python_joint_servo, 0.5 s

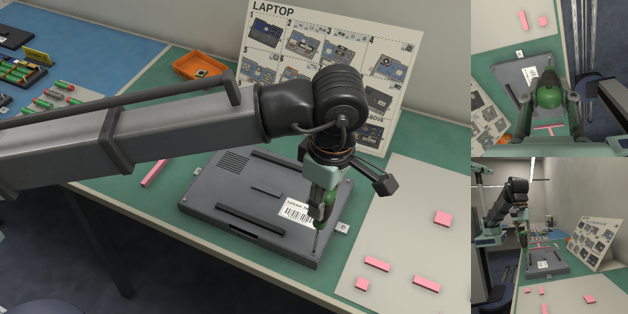R joints 65 103 188 188 0 -103 -144, 389 -739 204, 0 0 -100, -98 19 0, 31. Torso joints 577. Base. Camera -59 -847 820, 58 35 -74, 46 -88 -6
arm.servo_j([1.140, 1.800, 0.188, 0.188, -0.001, -1.803, -2.519])
arm.gripper.move(0.031)
torso.move(0.577)
base.move(0.000, 0.000, 0.000)

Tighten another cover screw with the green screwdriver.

arm.servo_j([1.142, 1.794, 0.186, 0.186, 0.000, -1.796, -1.853])
arm.gripper.move(0.022)
